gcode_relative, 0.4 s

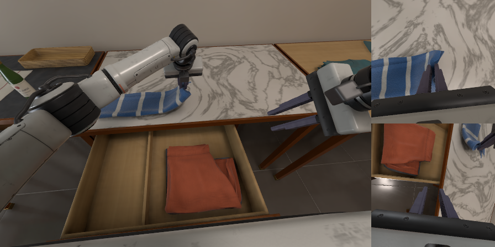R 377 -283 326, 41 18 -90, 91 1 42, 34. L 657 -41 248, 47 -2 -88, 1 -100 3, 10. Base. Head -5 52. Camera 145 -7 636, 61 -5 -79, -9 -100 0

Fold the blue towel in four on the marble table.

T2 G91 G1 X-0.9 Y32.1 Z40.2 A-3.1 B0.1 C0.1 S5.4
